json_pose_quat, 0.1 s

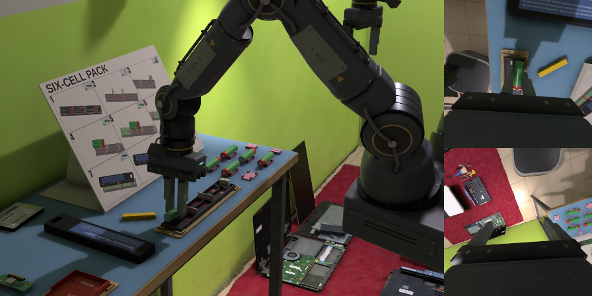R 393 -210 245, 0 0 -100, 0 100 0, 110. L 398 433 37, -3 9 -100, 96 26 0, 17. Base. Camera -486 1208 637, 65 -67 -37, -72 -70 0
{"right": {"position": [0.393, -0.210, 0.245], "rotation": [0.001, 0.000, -1.000, 0.000], "gripper": 0.110}, "left": {"position": [0.398, 0.433, 0.037], "rotation": [0.038, -0.607, -0.794, -0.027], "gripper": 0.017}, "base": [0.000, 0.000, 0.000]}

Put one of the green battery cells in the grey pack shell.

{"right": {"rotation": [0.000, 0.000, -1.000, 0.000]}, "left": {"position": [0.399, 0.433, 0.033], "rotation": [0.038, -0.606, -0.794, -0.028], "gripper": 0.000}}
